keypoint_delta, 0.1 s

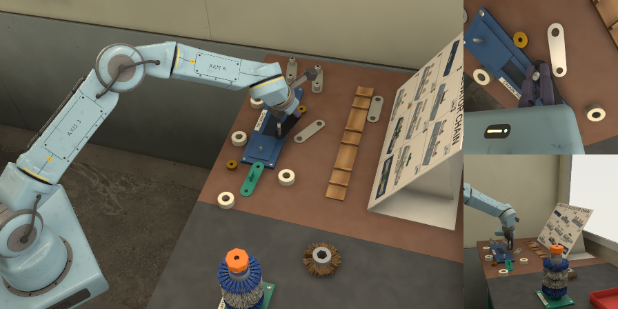R 65 990 993, 37 87 32, 66 0 -75, 7. Base. Camera 1056, -8 75 66, 99 10 0

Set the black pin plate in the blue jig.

R481504524492499504486499519
